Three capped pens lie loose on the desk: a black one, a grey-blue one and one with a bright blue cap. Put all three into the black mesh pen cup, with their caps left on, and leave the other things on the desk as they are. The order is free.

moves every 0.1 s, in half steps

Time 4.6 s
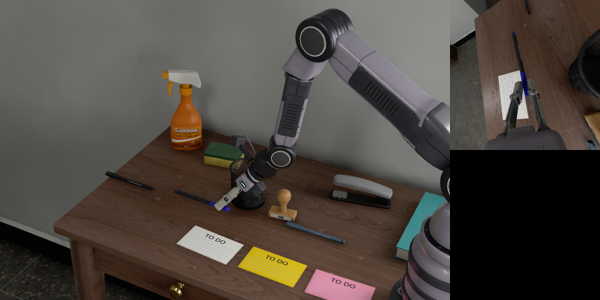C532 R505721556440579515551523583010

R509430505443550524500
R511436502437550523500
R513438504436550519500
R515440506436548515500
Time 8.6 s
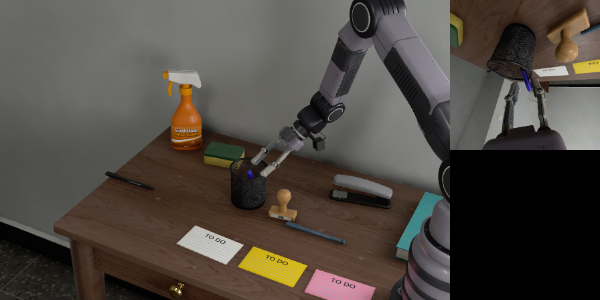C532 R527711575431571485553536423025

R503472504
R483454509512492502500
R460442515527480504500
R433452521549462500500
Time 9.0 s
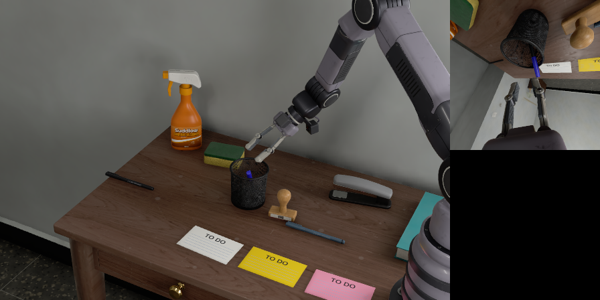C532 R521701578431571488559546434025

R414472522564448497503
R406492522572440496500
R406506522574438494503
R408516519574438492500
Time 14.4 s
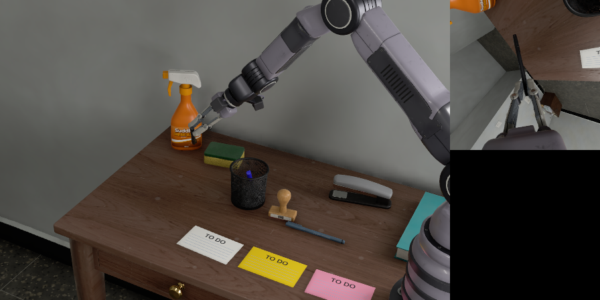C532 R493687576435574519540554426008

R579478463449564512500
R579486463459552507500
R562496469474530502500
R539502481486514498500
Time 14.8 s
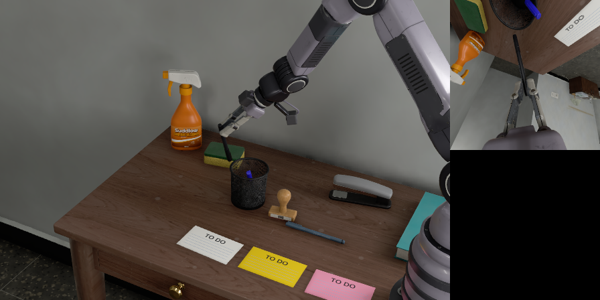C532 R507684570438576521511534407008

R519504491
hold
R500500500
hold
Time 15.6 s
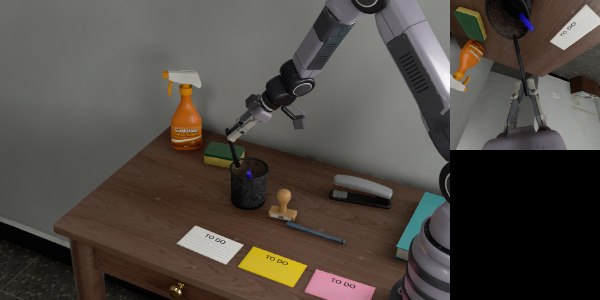C532 R510687569439577519510531406008

R514576526500500500500
R517582530502500502500
R517576530
R514562524
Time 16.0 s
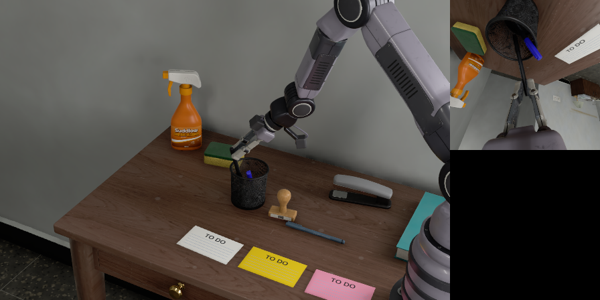C532 R513703575439577519510532406008

R511546516
R508530511
R503516508
hold
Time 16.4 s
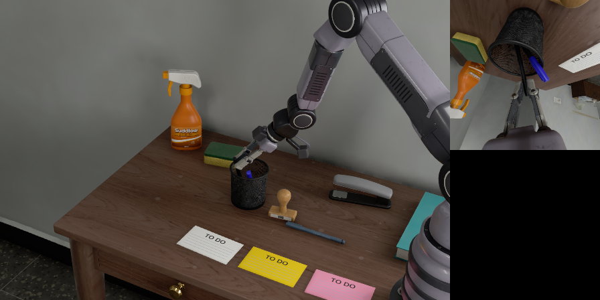C532 R514710578439577520510532406008

hold
hold
R502500500500500500517
hold
R500500500
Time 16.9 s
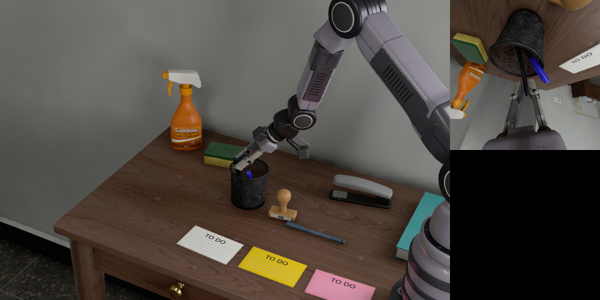C532 R515710578439577520510532406013

hold
hold
hold
R504494497
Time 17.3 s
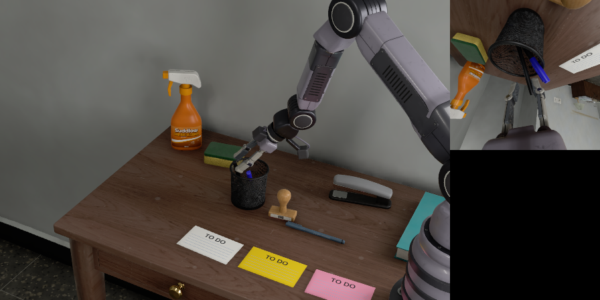C532 R515710578439577520510532406025

R508484497
R525472490494508501500
R547464478486520502500
R560466470470538505500
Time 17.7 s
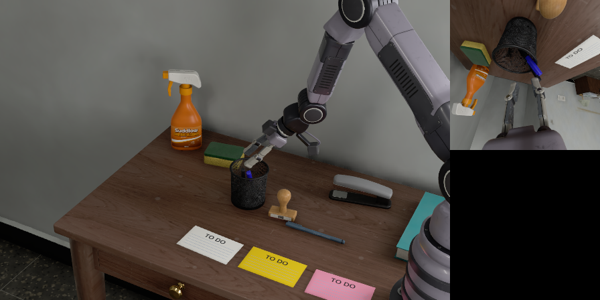C532 R521704574440577520500525403025

R562478469455558509500
R556490470446570515500
R550496473444574515500
R544500474444574515500
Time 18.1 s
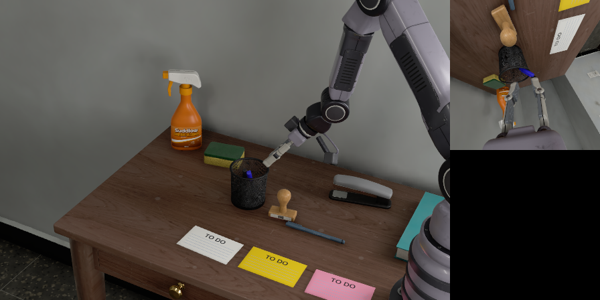C532 R533702569442579520452487413025

R543502477444574515500
R543504477444576515503
R543506477444576515500
R543508477446578515504
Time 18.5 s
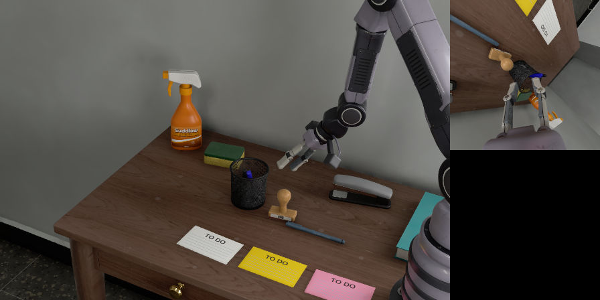C532 R542703564444581519420453463029

R545510476446578515500
R543510477445578513500
R541512477445578513500
R541514477445580513500
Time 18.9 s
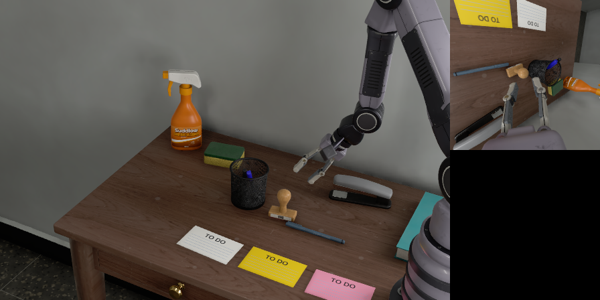C532 R551705559447583518423444531029

R541516477447578513500
R539518479449578512503
R537520482449580510500
R536522482449582510500
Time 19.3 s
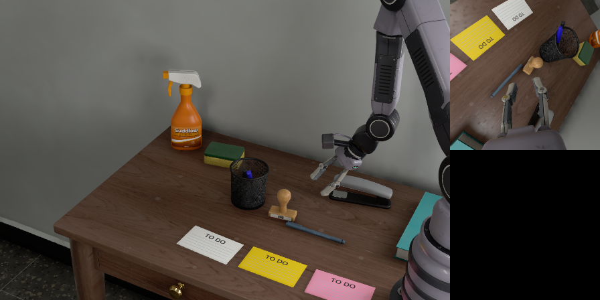C532 R559709554450585516461461584032

R534524484451582510500
R534528484451582510500
R532532485451582510500
R531538481453576508500
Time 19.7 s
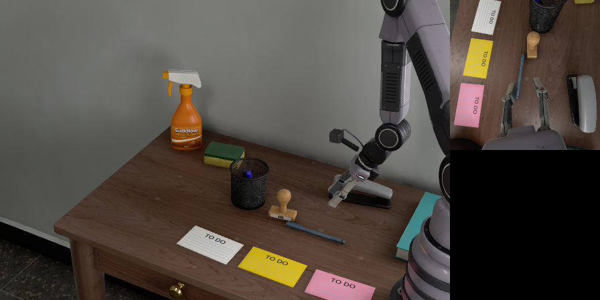C532 R566715551453587514519494598032

R533548476456564503500
R527548477466546502500
R514540486480524499500
R505526493490508500500
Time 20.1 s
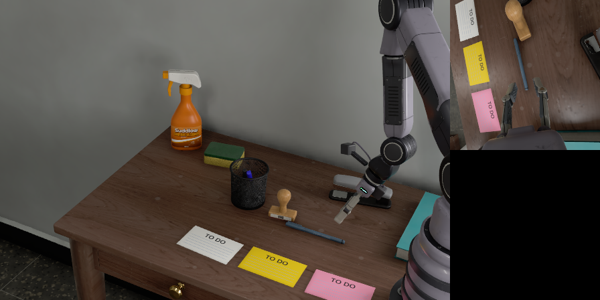C532 R570724547456589508546515588032

R499512496496502499500
R500502498
hold
hold
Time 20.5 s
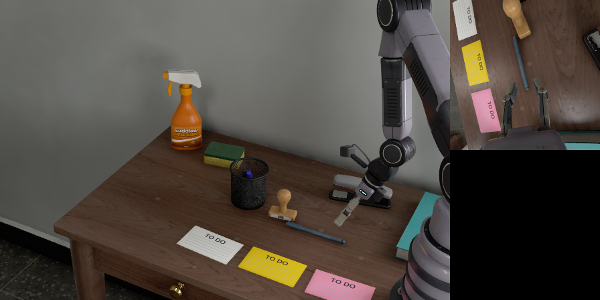C532 R570725547456590508546515587032

R498510498502500502494
R495520495503500504493
R492534491508500509500
R490544491510502511500
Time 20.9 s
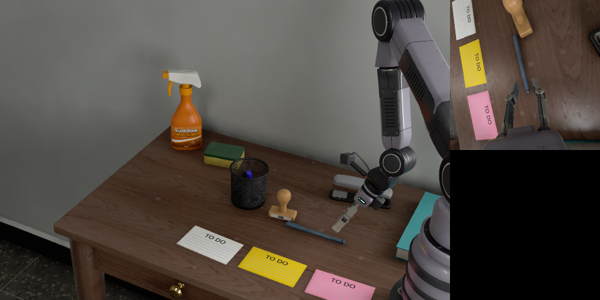C532 R569730546452587511546514588025

R495542493507502507500
R497534494505500503500
R497522496
R498514498
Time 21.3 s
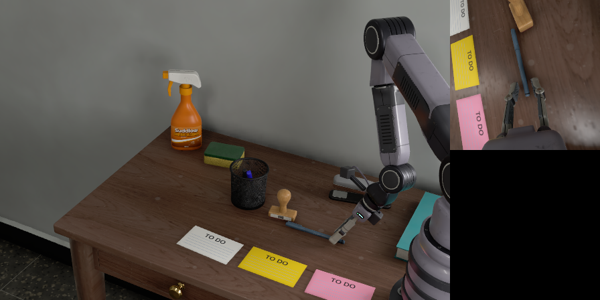C532 R568736545451586514546512588025

hold
hold
R500502500498500500475
hold
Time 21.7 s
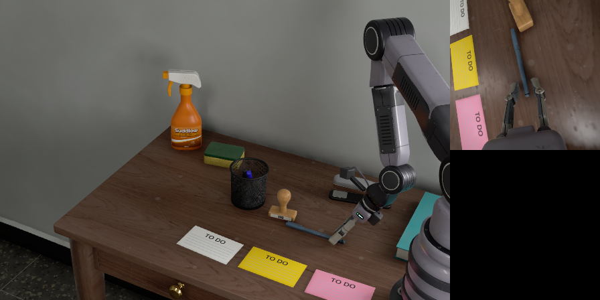C532 R568736545450586514546512588023

hold
R500504498
R500502498
hold
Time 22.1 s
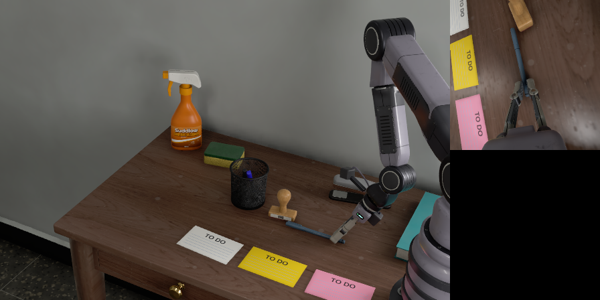C532 R568736545450586513546513588008

hold
hold
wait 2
R494488501
R487472504502498500500
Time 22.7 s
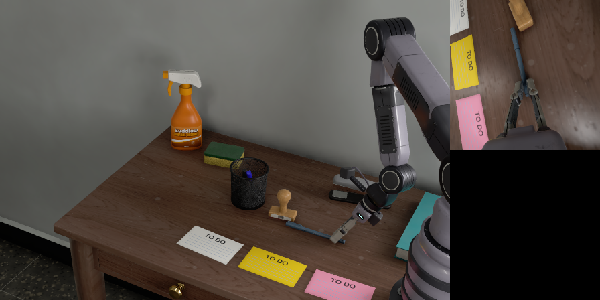C532 R568736545450586513546513588008

R474448514512488502500
R462426525523476502500
R456412530538454500500
R458406529552434495500
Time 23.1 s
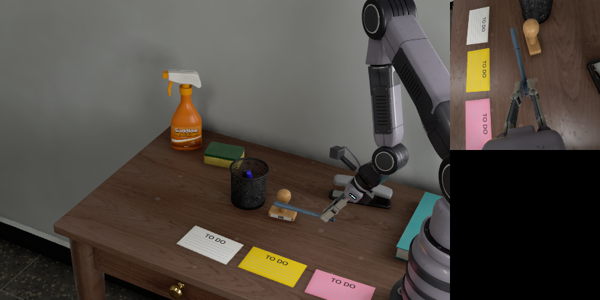C532 R561722549447583517529498596008

R464412530558422492500
R469422532559420488500
R473430531561422486500
R475434533562422484500
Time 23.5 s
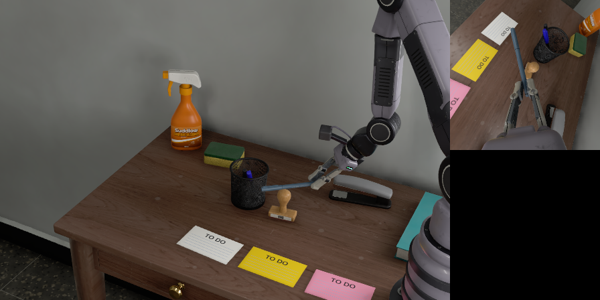C532 R554705555442579520473458587008

R472440539564424481500
R467448548563426479500
R461452557565426477500
R458456562565428477500
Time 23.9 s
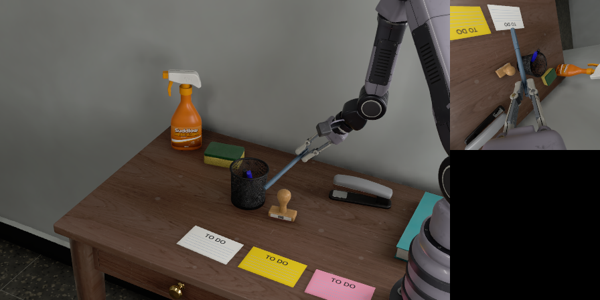C532 R547694565441577525430436533008

R454462566567430475500
R453466569566430473500
R449470571566432471500
R448474576566434471500
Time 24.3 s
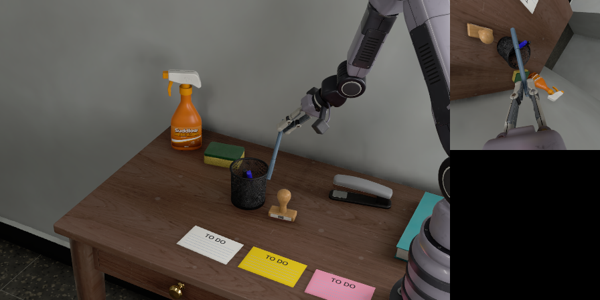C532 R537686579442575531420452465008

R444484576557446474500
R443490574545460480500
R455496558529476491500
R472500537514490498500
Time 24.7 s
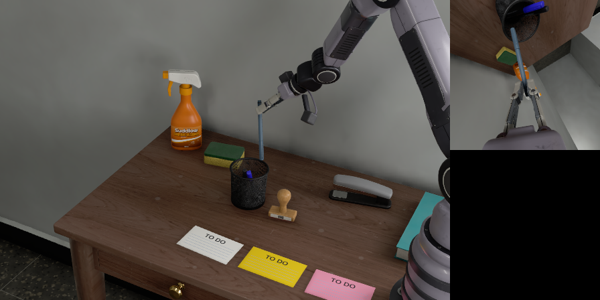C532 R526684594441572537431480430008

R487500516504498501500
R495500505
hold
R500500500500500500500
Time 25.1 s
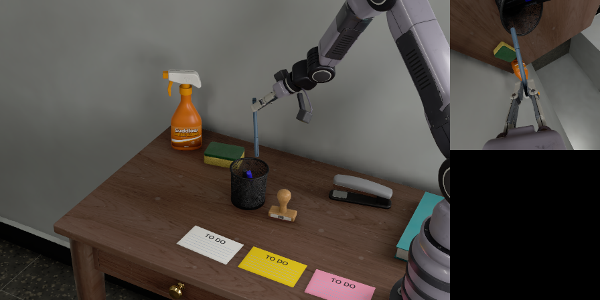C532 R524684596441571538432481429008

R500502500
R501514496
R503528491498500500500
R505554483
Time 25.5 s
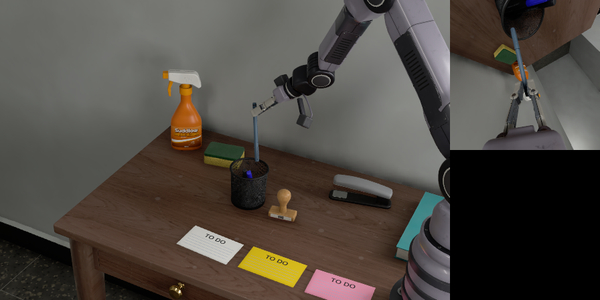C532 R525688595440571538432481429008

R506574477498500502500
R508582472500500502500
R508578474502500498500
R505564479
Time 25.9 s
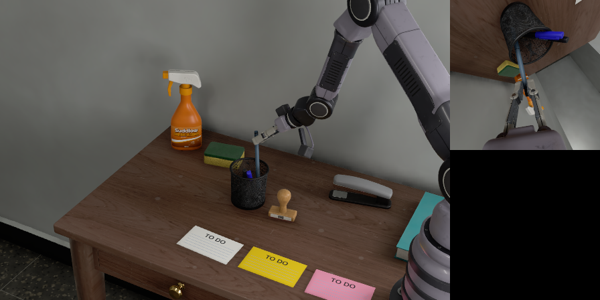C532 R526705590441571538432481429008

R504546485
R503528491
R501516494
R499508496
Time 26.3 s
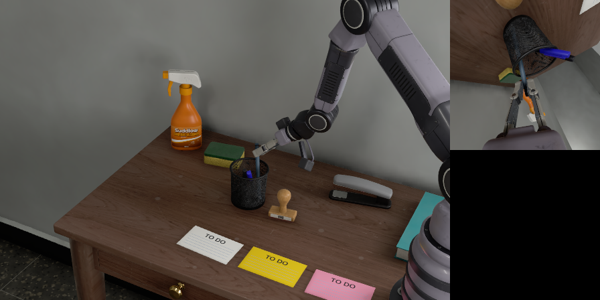C532 R527710588441571538432482429008

hold
hold
hold
R500500500500500500517
hold
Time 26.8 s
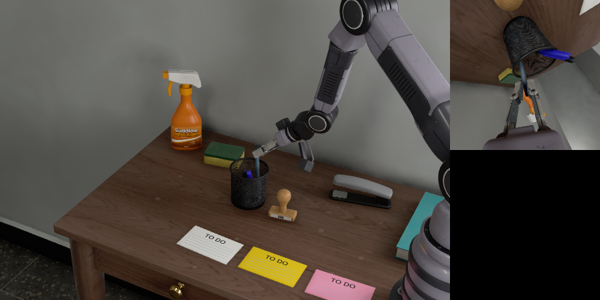C532 R527710588441571538432482429009

hold
hold
hold
hold
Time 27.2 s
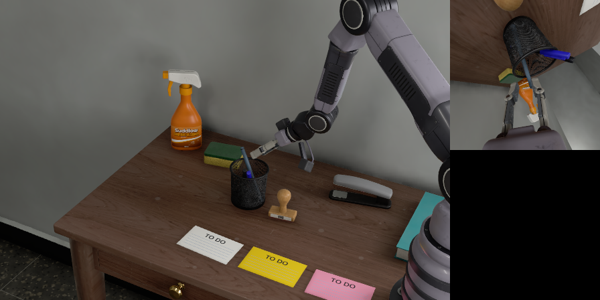C532 R527710588441571538432482429025

R502494500
R504484497
R509468494
R517448491
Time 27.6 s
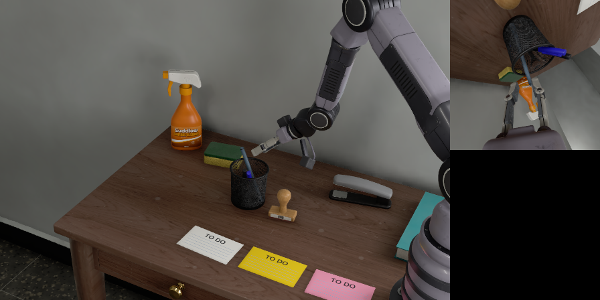C532 R527707587441571538432482429025

R524428486
R529410481498500500500
R533408478
R531420479
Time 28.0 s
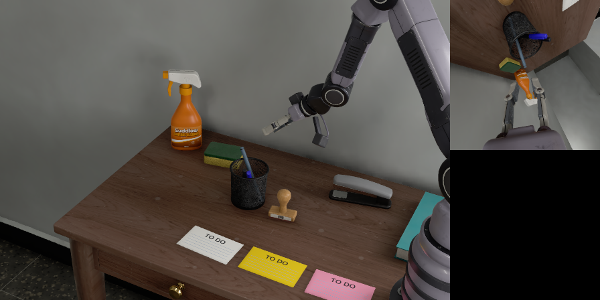C532 R533690583441571538432481429025

R524440484
R515460491502500500500
R509478494
R504492497
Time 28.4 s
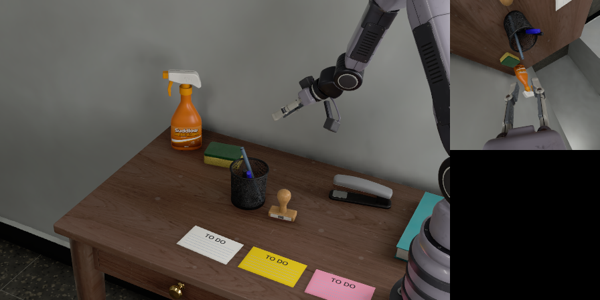C532 R537680581441571538432482429025

hold
hold
hold
hold
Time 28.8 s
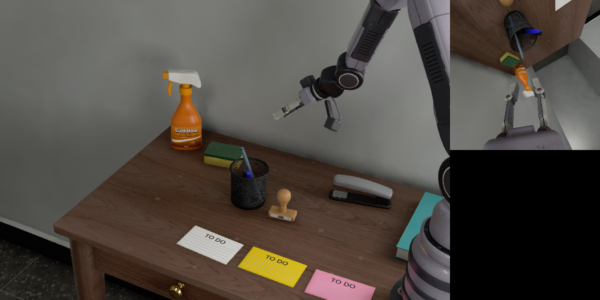C532 R537680581441571538432482429025

hold
hold
hold
hold
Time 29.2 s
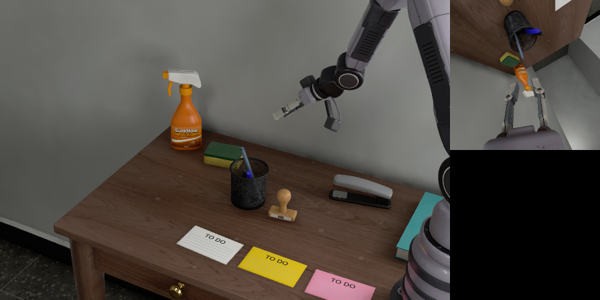C532 R537680581441571538432482429025

done
